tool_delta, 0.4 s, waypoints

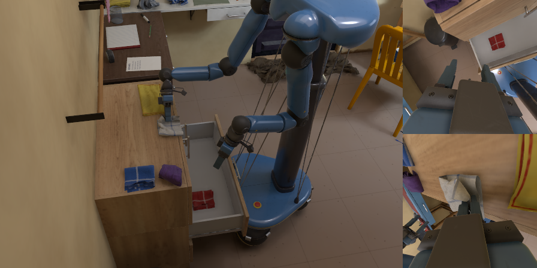R -160 1298 1408, 4 80 -60, -19 60 78, 9. L 91 1245 1079, -34 94 -6, 39 20 90, 60. Base. Camera 2124, 1 71 71, 100 -1 0

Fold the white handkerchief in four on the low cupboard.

R500502496469500500534 L500500500 B500500500
